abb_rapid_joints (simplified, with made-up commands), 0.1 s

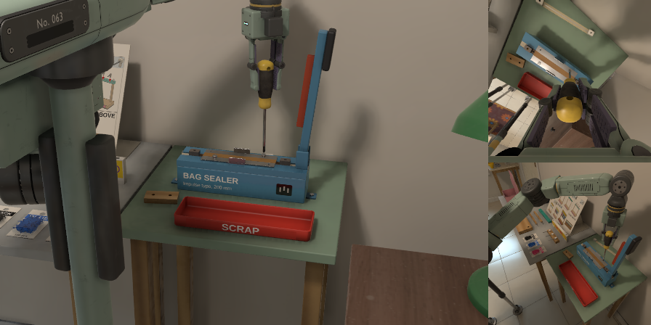R joints -25 112 85 72 68 101 -94, 787 -148 247, -1 -3 -100, 68 -73 1, 30. Torso joints 613. Base. Camera -449 -498 642, 87 27 -41, 31 -95 3
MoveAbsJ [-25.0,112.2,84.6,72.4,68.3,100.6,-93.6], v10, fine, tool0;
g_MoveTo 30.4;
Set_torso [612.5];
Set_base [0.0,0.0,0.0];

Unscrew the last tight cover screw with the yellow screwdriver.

MoveAbsJ [-24.2,110.9,82.8,72.1,70.8,102.3,-65.2], v80, fine, tool0;
g_MoveTo 0.1;
